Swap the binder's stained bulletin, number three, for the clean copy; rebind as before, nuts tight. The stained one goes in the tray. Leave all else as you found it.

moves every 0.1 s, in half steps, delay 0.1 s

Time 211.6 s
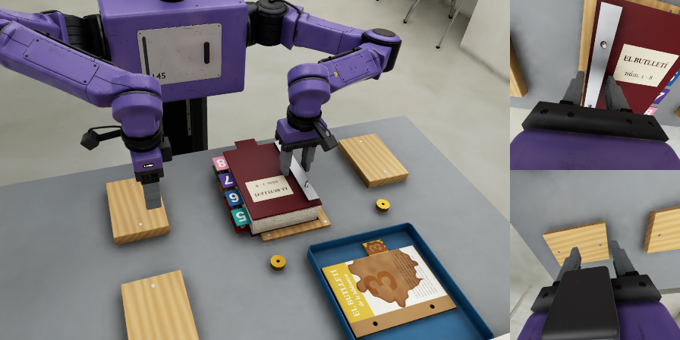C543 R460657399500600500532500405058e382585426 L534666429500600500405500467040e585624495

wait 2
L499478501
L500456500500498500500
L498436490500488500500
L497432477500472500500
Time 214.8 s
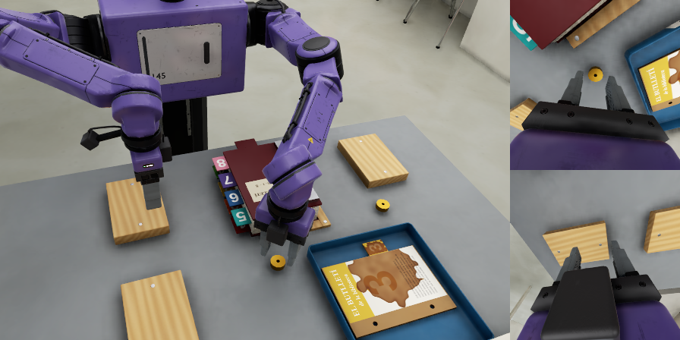C543 R460657399500600500532500405058e382585426 L523672375500600500591500459043e543613457

L501516501500518500500
L501528501
L503536500
L501538499
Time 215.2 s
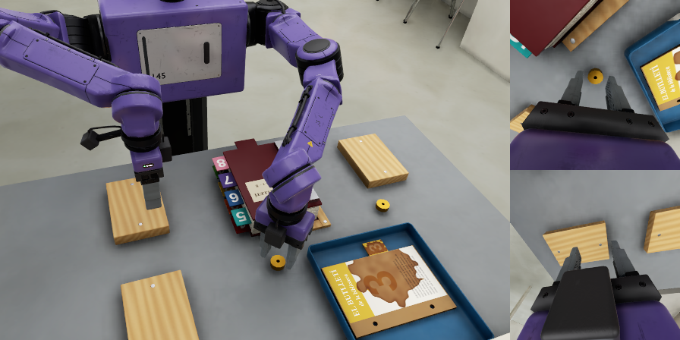C543 R460657399500600500532500405058e382585426 L523675375500600500588500452043e543615457

L500532500
L500522500e501516499
L500512500499500499460
L500504500499500499460
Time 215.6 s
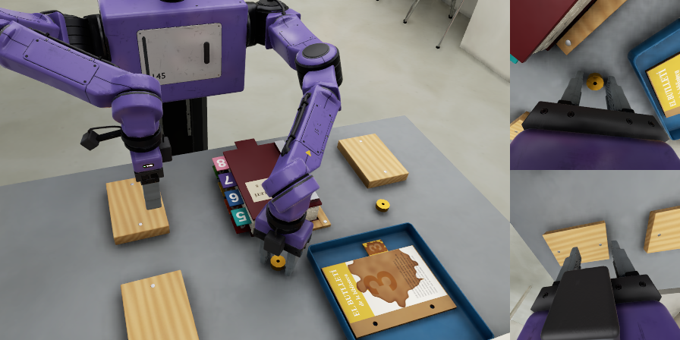C543 R460657399500600500532500405058e382585426 L523680375500600500587500451043e543617456

L500502500500500500461
hold
L500498500
L500480503500496500500
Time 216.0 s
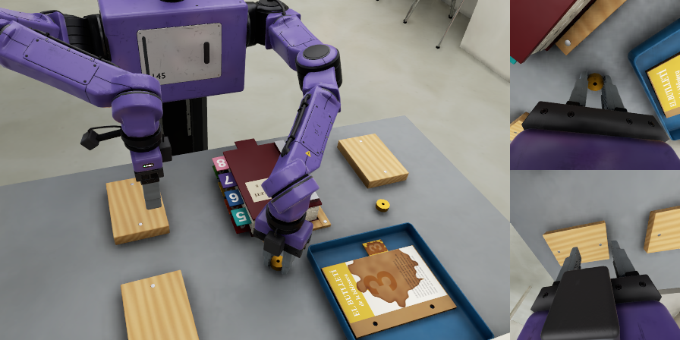C543 R460657399500600500532500405058e382585426 L523680375500600500587500451028e543618456

L503460508500488500500
L509444525500460500500
L518440545500428500500e556444534
L524440565500398500500e572436547
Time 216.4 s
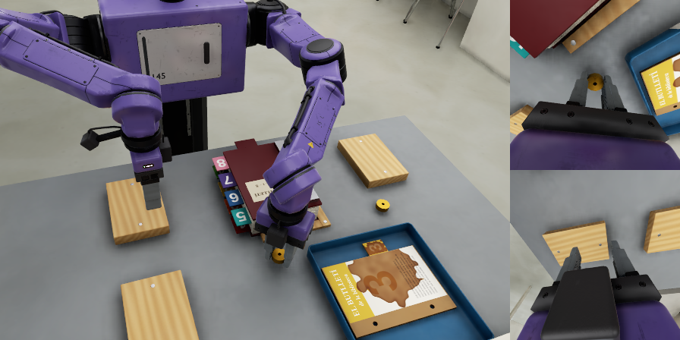C543 R459657398500600500532500405058e382585426 L524674377500600500592500461028e545615457

L528442574500380500500e572428558
L528442580501372501500e565424562
L528442583501368501500e555420567
L528442583501366501500e547420570
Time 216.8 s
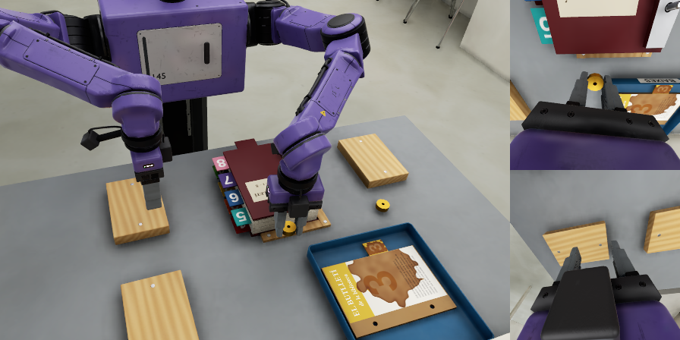C543 R460657399500600500532500405058e382585426 L528665387500600499598500521028e556604465

L531442583501364501500e538420573
L531442583501364501500e530422576
L531442583501366501500e521422579
L530444581501370501500e516426579
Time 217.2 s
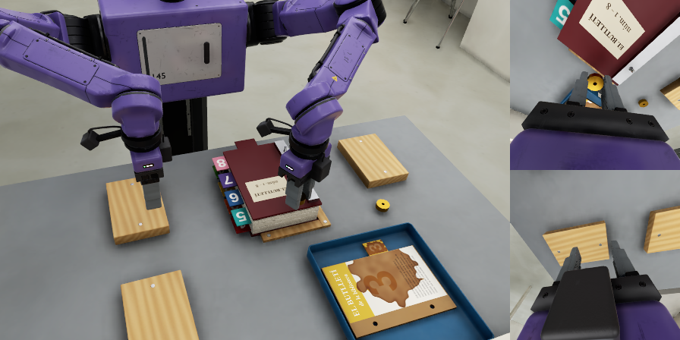C543 R460657399500600500532500405058e382585426 L533657400500600499560501580028e563592476

L528448577501374501500e509432578
L524462567501390501500e506444566
L521480556503408500500e502458552
L513502538503438500500
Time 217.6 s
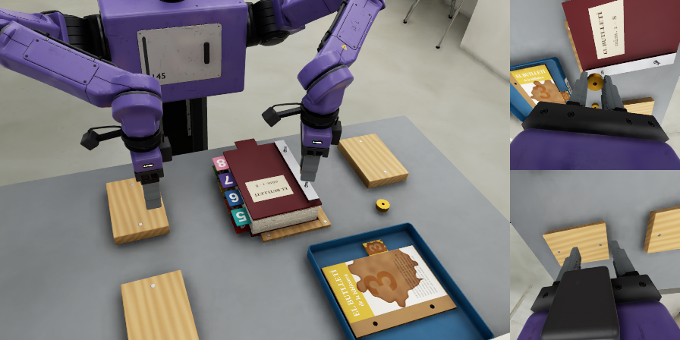C543 R460657399500600500532500405058e382585426 L537649411500600499500501600028e565581488

L507518521
L503518508500484500500
hold
hold
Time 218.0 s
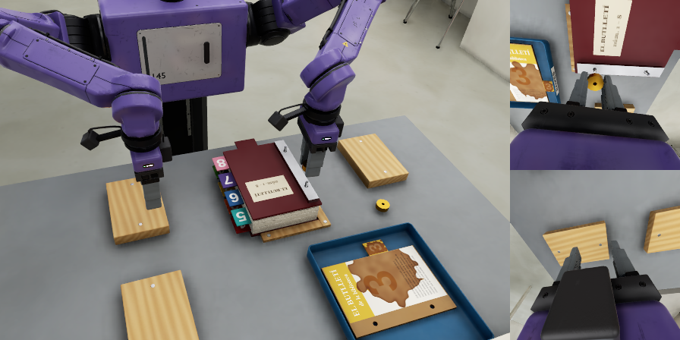C543 R460657399500600500532500405058e382584426 L538651415500600500480500598028e566578492

L500502500
hold
hold
hold
hold
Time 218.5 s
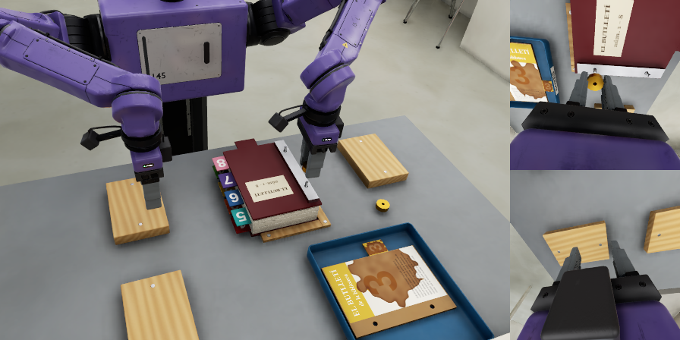C543 R460657399500600500532500405058e382584426 L539652415500600500479500598028e566578492

L500514500
L500530500
L501542501
L503544500
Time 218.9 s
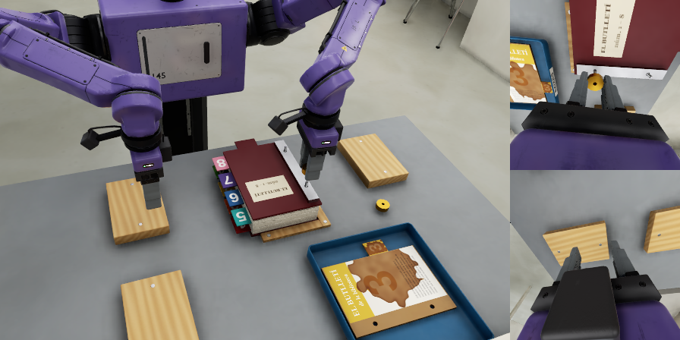C543 R460657399500600500532500405058e382584426 L539654415500600500479500598028e566579492

L501538501e508516491
L500530500
L500524500
L500520500500506500500
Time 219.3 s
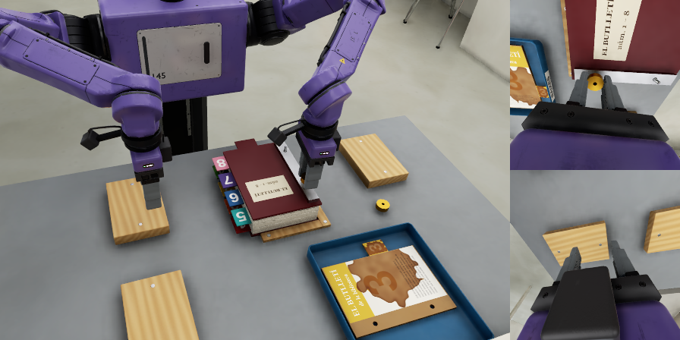C543 R460657399500600500532500405058e382584426 L539660415500600500479500598028e567581490

L500516500500544500500
L500510500500590500500e524534498
L500506500500628500500e532546498
L500506500500646500500
